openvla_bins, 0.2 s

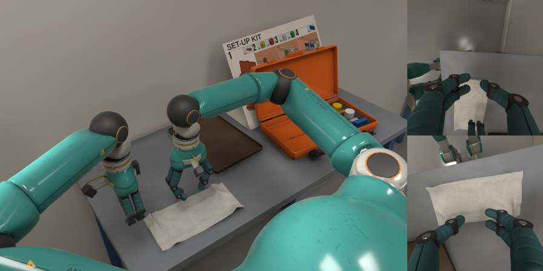R -31 135 931, 5 80 60, -90 30 -32, 36, tips 0 -27 146, 12 26 147, -12 26 146. L -169 176 841, 5 80 60, -56 -48 67, 16, tips 0 17 145, 12 -16 147, -12 -16 146. Base. Camera 744, -5 -80 -60

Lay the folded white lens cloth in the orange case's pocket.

121 127 127 125 108 114 73 128 128 128 128 128 128 128 128 128 128 128 128 128 128 128 33 128 128 128 128 128 128 128 128 128 128 128 128
